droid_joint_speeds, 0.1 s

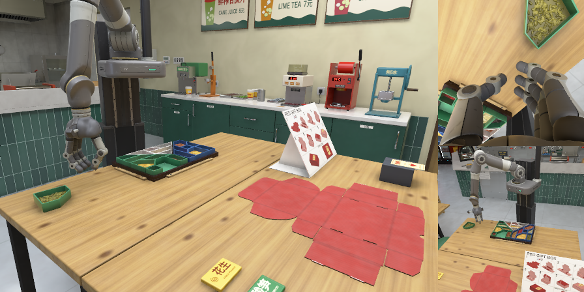R joints 31 57 -6 111 24 16 61, 443 -272 92, 2 2 -100, -60 -80 -3, 16, tips 0 -21 176, 30 19 178, 0 18 178, -30 19 178. Torso joints 977. Base. Camera 1491 -424 448, -79 55 -28, 56 83 2

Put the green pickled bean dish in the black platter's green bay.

[-0.01, 0.32, -0.50, -0.67, 0.55, 0.64, 0.48, 0.90, 0.000, 0.000, 0.000, 0.000, 0.000, 0.000, 0.000, 0.000, 0.000, 0.000, 0.000, 0.000, 0.005, 0.000, 0.000, 0.00]
